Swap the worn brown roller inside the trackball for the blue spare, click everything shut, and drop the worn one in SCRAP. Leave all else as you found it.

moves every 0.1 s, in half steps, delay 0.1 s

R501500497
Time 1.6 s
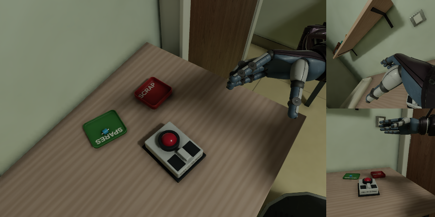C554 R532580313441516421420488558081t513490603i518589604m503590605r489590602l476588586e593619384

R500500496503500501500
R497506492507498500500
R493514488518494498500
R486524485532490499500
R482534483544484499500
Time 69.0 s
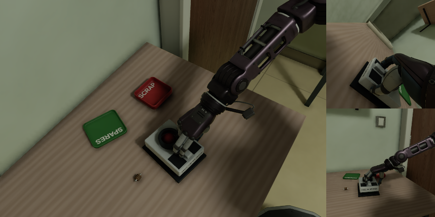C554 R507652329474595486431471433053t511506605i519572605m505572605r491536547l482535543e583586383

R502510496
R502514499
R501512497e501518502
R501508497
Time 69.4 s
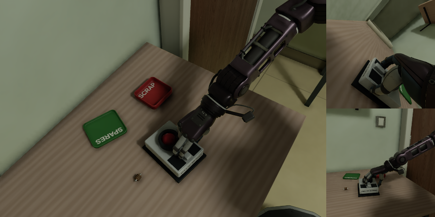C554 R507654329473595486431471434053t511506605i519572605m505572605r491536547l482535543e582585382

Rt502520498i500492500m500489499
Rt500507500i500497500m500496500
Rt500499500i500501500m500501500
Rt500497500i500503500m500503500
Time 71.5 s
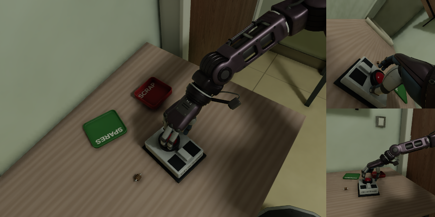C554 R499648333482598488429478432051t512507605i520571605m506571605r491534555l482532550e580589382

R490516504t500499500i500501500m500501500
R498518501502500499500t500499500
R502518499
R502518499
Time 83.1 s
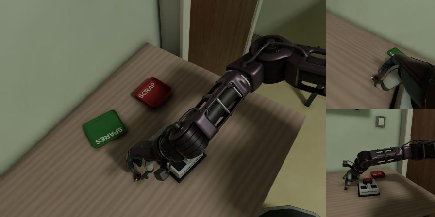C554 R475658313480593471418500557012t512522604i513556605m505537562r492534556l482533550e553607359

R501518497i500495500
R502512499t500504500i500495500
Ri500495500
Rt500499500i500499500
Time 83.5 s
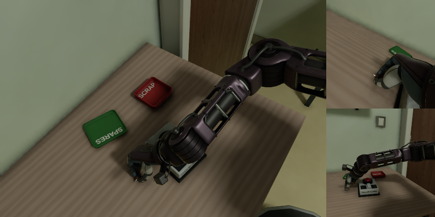C554 R475661313479593471418500557004t513527604i513551606m505537562r492534556l482533550e553609358

Rt500504499i501495498r500500499l501500499
Rt501511497i502490496m500500497r500500498l501500498
Rt501515495i502487495r500500497
Rl501500498
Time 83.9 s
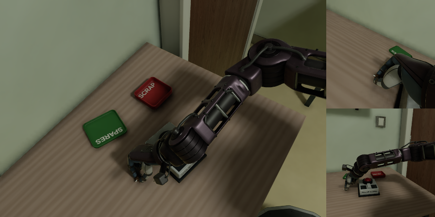C554 R475661313479593471418500557003t513527604i514549605m505537561r492534554l482533549e553609358

Rt501515495i502487495m500500497r500500498l501500498
Rr500500498
Rm500500497r500500498l500500498
Rm500500497r500500498l500500498
hold
Rt502514495m500500498r500500498l500500498
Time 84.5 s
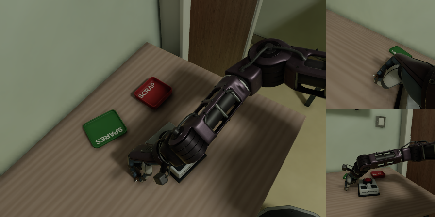C554 R475661313479593471418500557002t513528604i513549605m505537556r492533551l482533546e553609358

R501492497m500500498r500500498l500501498
R501476497
R502458503500502500500
R504444514498504501500m500501499r500501499l500501499
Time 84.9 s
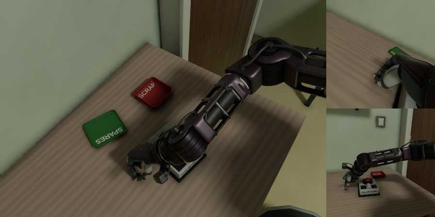C554 R475658313480593471418500557002t513528604i513549605m505537554r492533549l482534544e553608358

R507446534498510501500
R510462555499516503500
R514480576498522504500e533486538
R519492594498528504500r500501499l500501500e545492545
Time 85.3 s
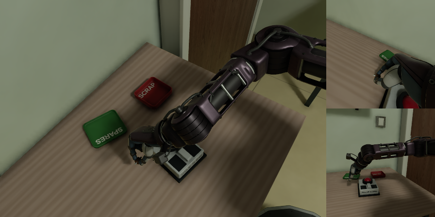C554 R476649322476593472423499564002t513528604i513549605m505538553r492534548l482534543e556603363

R520498605498530504500e545496543
R522500611498532504500e550500542
R520500612496532505500e550498539
R522500611496532505500
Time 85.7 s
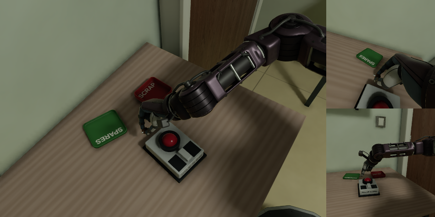C554 R480649344467591475438499579002t513528604i513549605m505538553r492535547l482535543e565602371

R521500609498532504500
R521498609499532506500
R518498604499530506500
R518498597498528504500e529492517
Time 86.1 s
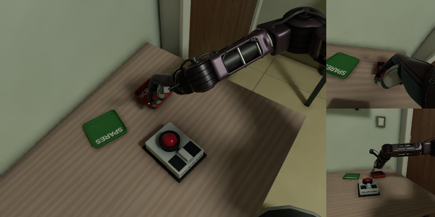C554 R484649367459589481457499590002t513528604i513549605m505538553r492535547l482535543e574603377

R515498578499524503500
R511498559499518503500
R507500534499510503500
R504498514500506500500
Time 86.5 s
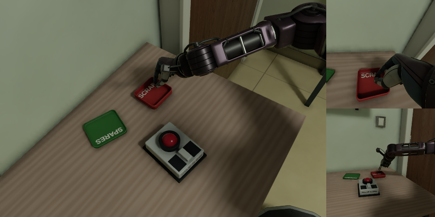C554 R486649382455588487471500596002t513528604i513549605m505538553r492535547l482535543e579602380

hold
hold
hold
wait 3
R490508495
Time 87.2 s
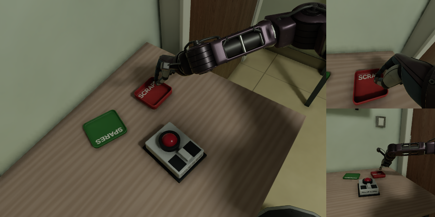C554 R487649383455588487473500596002t513528604i513549605m505538553r492535547l482535543e579602380

R481520493
R476532491
R479536492
R487536494
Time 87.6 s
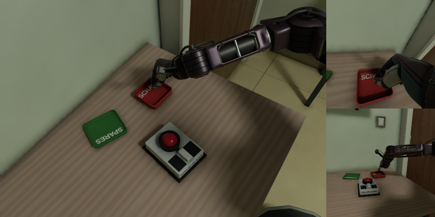C554 R483653382455589487473500596002t513528604i513549605m505538553r492535547l482535543e576604378

R496532498t502511497i502490497r500501500
R501518497t501504499i501497499
Rt500499500i500501500r500499500
Rt500497500i499503500r500499500
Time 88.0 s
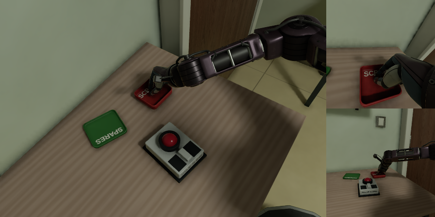C554 R482659382455588487473500596003t513528604i514549605m505538553r492536547l482535543e574607376

Rt500495500i499504500
Rt500493500i499507500m500498503r500500503l500498502
Rt500495500m500499503r500499503l500499502
Rm500499506r500499506l500498505
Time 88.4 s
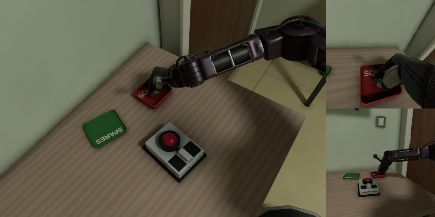C554 R482659382455588487473500596010t513523604i513554605m505538554r492535548l482535543e574607376

Ri500501500m500500504l500499503
Rl500500501
Rm500500502r499500503l501500503
Rm500500502
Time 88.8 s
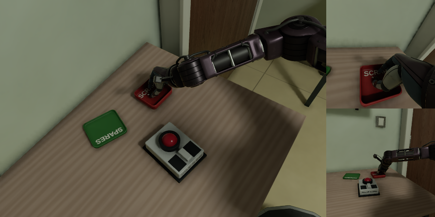C554 R482659382455588487473500596014t513521604i512558605m505536559r492534553l481533547e574607376

Rl500500501
Rm500500502l500500501
hold
hold
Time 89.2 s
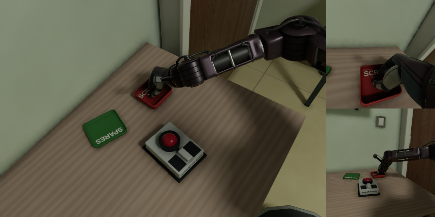C554 R482659382455588487473500596014t513521604i513558605m505536561r491534555l482533549e574607376

hold
hold
hold
R501486497
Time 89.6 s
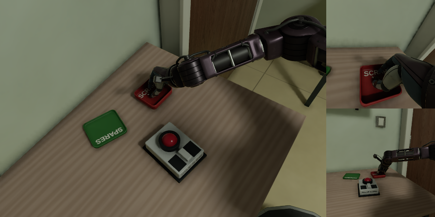C554 R482659382455588487473500596014t513521604i513558605m505536562r491534556l482533550e574607376

R502470499
R506448499e509472511
R512434500t500494500i500506500e517464516
R528422506t500482500i500518500e531460523
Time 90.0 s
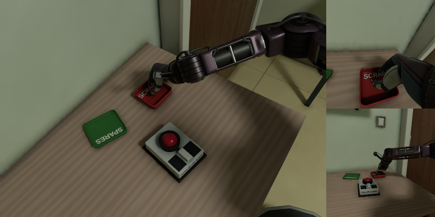C554 R482656382455588487473500596014t513521604i513558605m505536562r491534556l482533550e574605377

R541418510t500474500i500526499
R547422511t500477500i500523499
R541432510t500483498i501515498m500500501
R533450508500498500500
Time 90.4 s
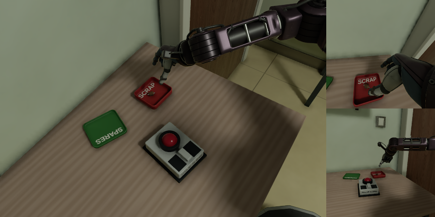C554 R489638384455588488473500596049t513497605i512582605m505536562r491534556l482533550e582597382

R524466504t500497499i500502499
R513480502
hold
Ri500501500
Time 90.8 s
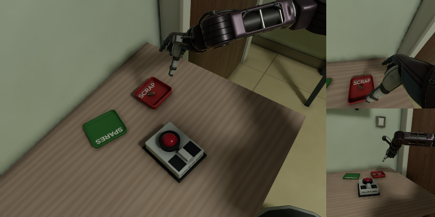C554 R494631385455588487472500596060t513489603i513588604m505536563r491534556l482533550e587594384

hold
hold
hold
hold
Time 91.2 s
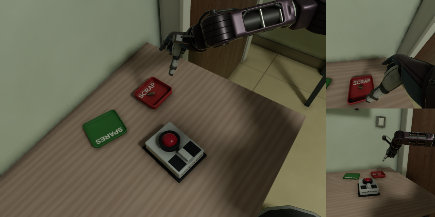C554 R494631385455588487472500596061t513490603i513590604m505536563r491534556l482533550e587594384

hold
hold
hold
hold
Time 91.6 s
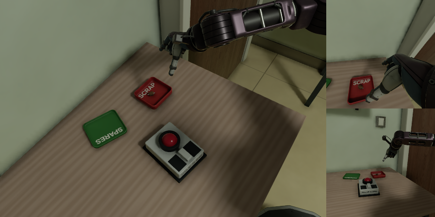C554 R494631385455588487472500596060t513490603i513589604m505536563r491534556l482533550e587594384

hold
hold
hold
hold
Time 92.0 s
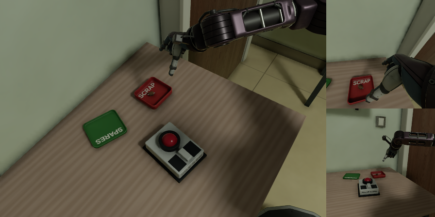C554 R494631385455588487472500596060t513490603i513589604m505536563r491534556l482533550e587594384

done
